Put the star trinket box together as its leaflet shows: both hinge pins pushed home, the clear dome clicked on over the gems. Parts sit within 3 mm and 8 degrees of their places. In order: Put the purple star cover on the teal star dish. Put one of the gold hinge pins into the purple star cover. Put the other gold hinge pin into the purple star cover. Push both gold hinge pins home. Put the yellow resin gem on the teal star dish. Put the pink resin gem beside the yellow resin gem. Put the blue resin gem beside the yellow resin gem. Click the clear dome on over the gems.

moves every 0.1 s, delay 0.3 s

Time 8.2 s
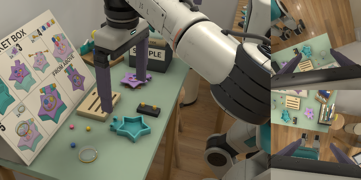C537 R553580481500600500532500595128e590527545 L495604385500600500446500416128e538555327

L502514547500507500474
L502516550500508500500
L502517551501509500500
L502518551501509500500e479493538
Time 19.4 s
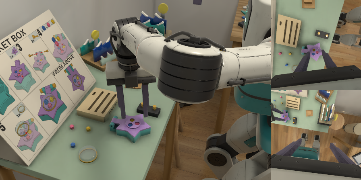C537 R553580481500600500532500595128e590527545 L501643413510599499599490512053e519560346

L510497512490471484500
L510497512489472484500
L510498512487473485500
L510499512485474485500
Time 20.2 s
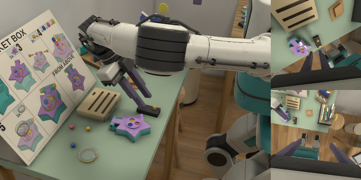C537 R553580481500600500532500595128e590527545 L509640423554584498546472584027e511562364

L507509508486486490500e495521514
L504510504491491494500e497514509
L502508502496496497500
L501505501
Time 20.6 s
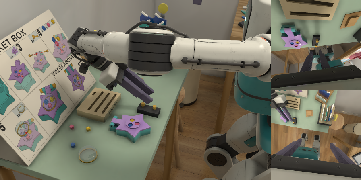C537 R553580481500600500532500595128e590527545 L513641429572569499509491599027e508570373

L500502500500500500500
hold
hold
hold
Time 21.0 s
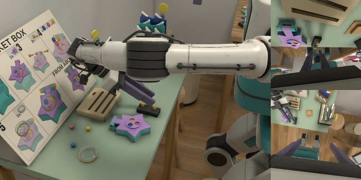C537 R553580481500600500532500595128e590527545 L514644430576564500501500600027e507575376

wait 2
L502502500
L504505500
L506509500
L507511499
L507509499500499500500
L505506500
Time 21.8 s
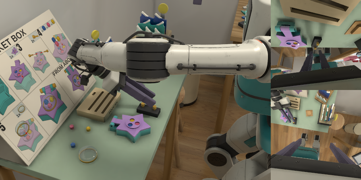C537 R553580481500600500532500595128e590527545 L515646430576565500501500600027e507575375

hold
L501501500
L500500500500500500473
hold
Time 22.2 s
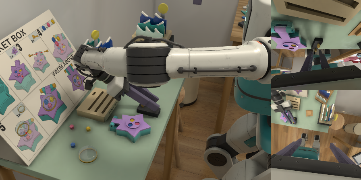C537 R553580481500600500532500595128e590527545 L518649430576565500500500600027e507577374

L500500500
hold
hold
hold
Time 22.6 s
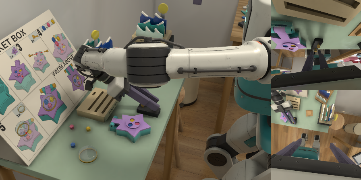C537 R553580481500600500532500595128e590527545 L518649430576565500500500600011e507577374

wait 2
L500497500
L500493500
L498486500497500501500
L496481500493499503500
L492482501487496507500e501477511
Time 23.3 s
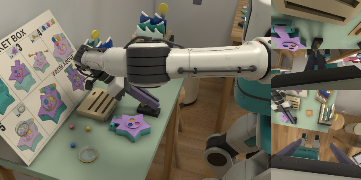C537 R553580481500600500532500595128e590527545 L518648430576565500500500600011e507576374

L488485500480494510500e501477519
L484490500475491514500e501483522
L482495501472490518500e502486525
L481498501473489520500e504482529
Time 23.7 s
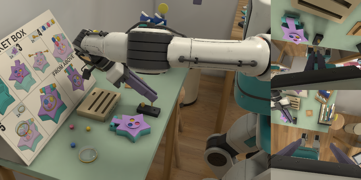C537 R553580481500600500532500595128e590527545 L514640430570571491494519598011e508567378

L481500501474488521500
L481502500476487523500
L481504500478487525500
L481505500480487526500
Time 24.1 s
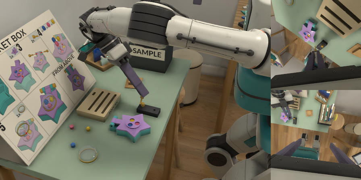C537 R553580481500600500532500595128e590527545 L506639430551580469467551579011e509560391

L481507500481487527500e507496525
L481510500483487529500e506500523
L481512500485488529500e504506521
L483514500488489528500e504508520
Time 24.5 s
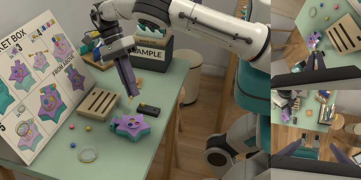C537 R553580481500600500532500595128e590527545 L498641430530583452436554555011e512556400

L485517500491490526500
L489519498494493518500e501513513
L493520497497496510500e497517504
L497517497499499505500e497512500
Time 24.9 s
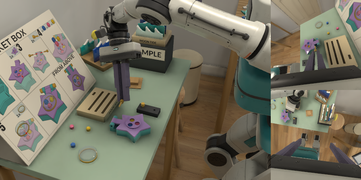C537 R553580481500600500532500595128e590527545 L490647430502577437408526529011e515559412

L499511498
L500505499500500500500
hold
hold
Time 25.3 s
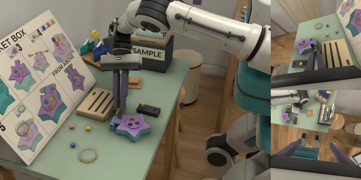C537 R553580481500600500532500595128e590527545 L488654429496575434405517525011e514565413

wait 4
L499500499500499500500
hold
L499500498500498500500
L499499497
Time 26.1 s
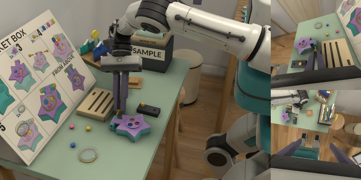C537 R553580481500600500532500595128e590527545 L488655429497575434405517525011e514565413

L499500496499499500500
L499500495
L499500494
L498500494
